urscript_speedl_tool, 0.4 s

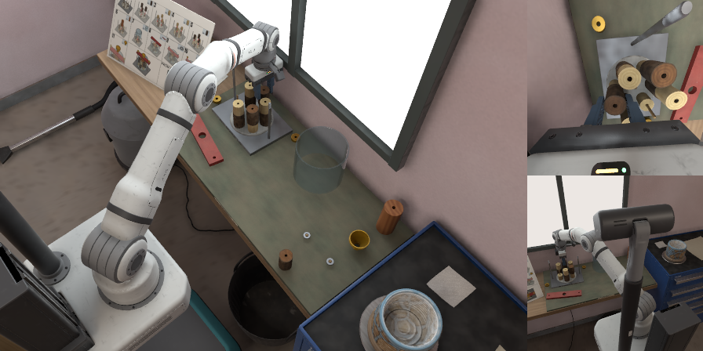R 6 1160 1071, 0 100 0, -81 0 -58, 37. Base. Camera 1285, 0 84 55, 100 0 0

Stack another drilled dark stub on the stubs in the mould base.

speedl(in_tool([0.000, 0.000, 0.001, 0.02, 0.01, 0.02]), a=5)
rq_move(125)
set_base([0.000, 0.000, 0.000])
